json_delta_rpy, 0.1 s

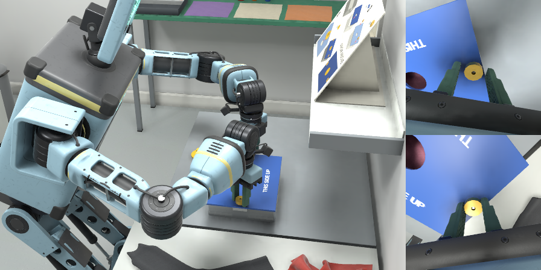R 523 -138 91, 0 0 -100, 78 -62 0, 27. L 537 93 93, 1 -1 -100, 53 85 -1, 43. Base. Camera 597 -1306 1041, -13 84 -53, 99 13 -2

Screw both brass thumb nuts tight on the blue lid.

{"right": {"grip": 0.19}, "left": {"rotation": {"roll": 0.0, "pitch": 0.0, "yaw": 0.1}, "grip": 0.35}}
